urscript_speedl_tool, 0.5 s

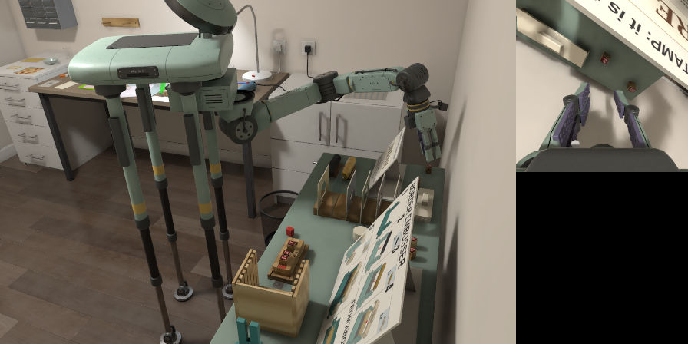R 500 638 1177, 29 95 -10, -13 15 98, 42. Base. Camera 760, -3 50 87, 100 6 0

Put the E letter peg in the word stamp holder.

speedl(in_tool([-0.020, 0.043, 0.026, -0.08, 0.03, 0.22]), a=5)
rq_move(180)
set_base([0.000, 0.000, 0.000])
